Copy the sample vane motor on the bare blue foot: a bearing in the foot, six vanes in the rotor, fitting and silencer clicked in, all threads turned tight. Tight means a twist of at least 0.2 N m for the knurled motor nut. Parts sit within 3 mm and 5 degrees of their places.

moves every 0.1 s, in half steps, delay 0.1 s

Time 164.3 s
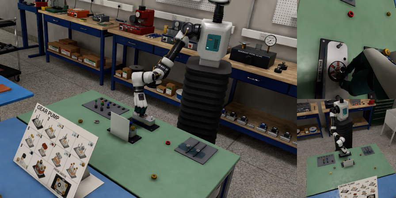C526 R509712637490597524537526411001t515536625i516559626m507543574r490540566l479539559e542667714

R503486500i500498500
hold
R503494500
hold
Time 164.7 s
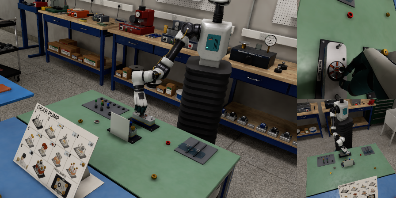C526 R509711637490597524537526411001t515536625i515560626m507543574r490540566l479539559e541667714

hold
Ri500499500
R503492500
R503470500
R503448500
R501452502
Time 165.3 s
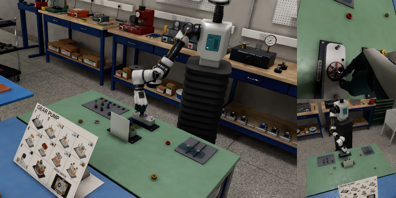C526 R509708637490597524537526411000t515536625i516558626m507543574r490540566l479539559e541667714

hold
hold
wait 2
Rt500495501i500506501m499501503
Rt499481502i500520502m499505522
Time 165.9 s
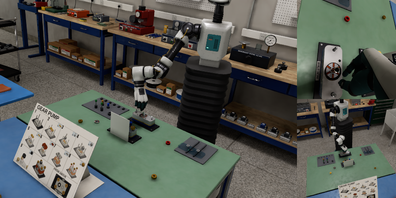C526 R509704637490597524537526411000t515536625i516558626m507543574r490540566l479539559e539666714

Rt500467502i503535501m498527544
Rt501462499i505535499m499551546
Rt501472497i505523498m500551528
Rt500482496i506515496m502533508
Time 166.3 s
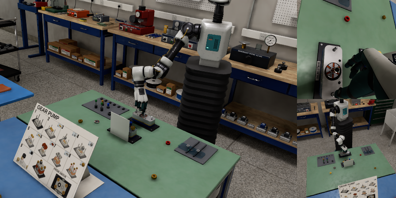C526 R509704637490597524537526411057t515506627i518590628m504566617r490540566l479539559e539666714

Rm502517500
Rm501510499
Rm501507500
B501502504
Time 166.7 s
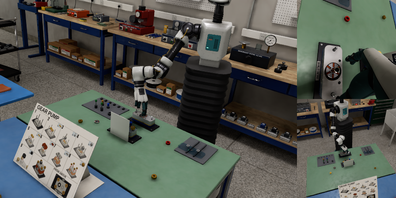C526 R509704637490597524537526411096t515488623i523601626m506603625r490540566l479539559e539666714

B504508516
B509517534
B513525551
B515531560
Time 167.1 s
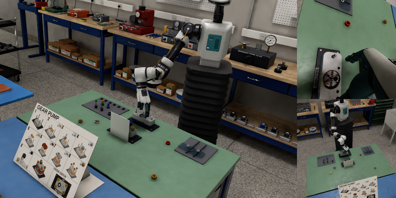C526 R515703631489597523541525412096t515488623i523601626m507607625r490540566l479539559e543666708

B515532562
B514528555
B511520541
B506511522
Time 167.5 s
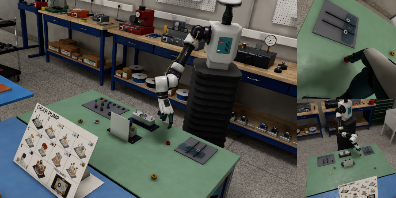C526 R547704603485597521555526421096t515488623i523601626m507607625r490540566l479539559e559666686

hold
hold
hold
hold
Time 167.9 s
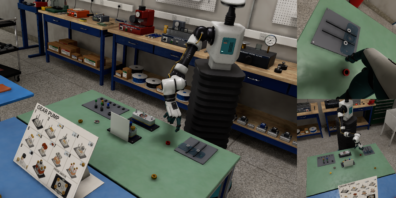C526 R553703599484597520558526423096t515488623i523601626m507607625r490540566l479539559e562666682

hold
R508496499
hold
hold
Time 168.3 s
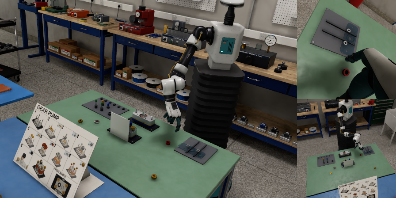C526 R553704599484597520558526423096t515488623i523601626m507607625r490540566l479539559e563666681

hold
hold
R517486484497520499500t500502501i500501500m500497500
R537478463492540497500t500511502i500491500m500488500
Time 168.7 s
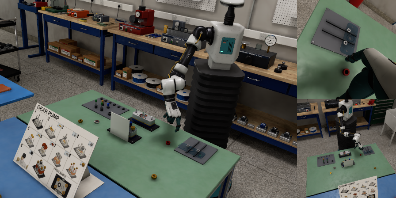C526 R553704599485597520558526423096t515488623i523601626m507607625r490540566l479539559e563666681

R557478440487562495500
R566488430485574495500t500513501i500491499m500489500
R574500422483584496500i500499499m500495500
R578512421484586498500i500497500m500495500
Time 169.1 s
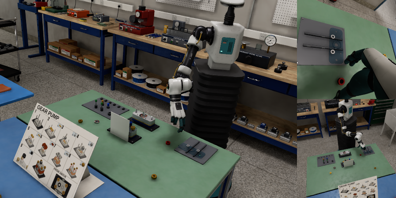C526 R562701589494598518528519406079t515499626i523592626m507595625r490540566l479539559e573668677

R575530424483586501500t500502498i500497500m500495500
R568544429483586505500t500498500i500495500
R555558445483578507500t500502500i500499500m500498500
R542562461486566508500t500503500i500499500m500498500
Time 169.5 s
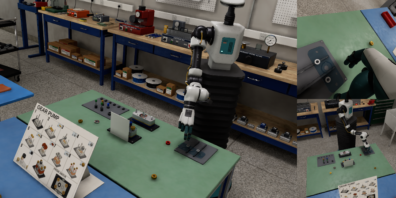C526 R575706574503600508473509404069t515504625i523588626m506589625r490540566l479539559e594668671

R525558481490550506500t500502500i500501500m499500500
R515550494493536505500i500498500m500498500
R504530500495520504500i500501500m500501500
hold
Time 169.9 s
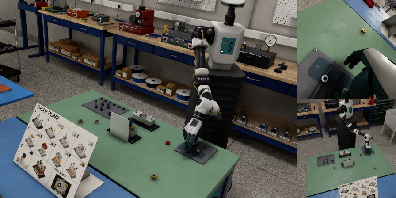C526 R581718568501600501440501420067t515505625i523587626m506587625r490540566l479539559e604665667

hold
hold
R504504500
R504510498
